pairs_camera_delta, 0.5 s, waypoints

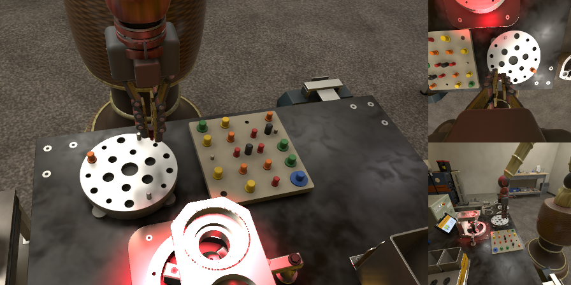R -107 -27 598, -7 64 76, -96 15 -22, 7. Base. Camera 547, 8 -64 -76

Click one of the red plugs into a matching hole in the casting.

position x=-92 y=+39 z=-35 rotation rx=-0.3 ry=-0.5 rz=+0.4 grip=-7
